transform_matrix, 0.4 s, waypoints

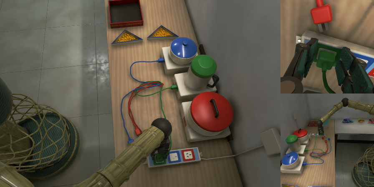R 808 -484 64, -6 -28 -96, 98 -21 0, 48. Camera 661 -609 1092, 14 41 -90, 95 -32 1
matrix: 0.200 0.978 -0.061 0.808 0.938 -0.209 -0.277 -0.484 -0.284 -0.001 -0.959 0.064; gripper: 0.048

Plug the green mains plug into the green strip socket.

matrix: 0.199 0.978 -0.061 0.811 0.938 -0.208 -0.278 -0.472 -0.284 -0.002 -0.959 0.079
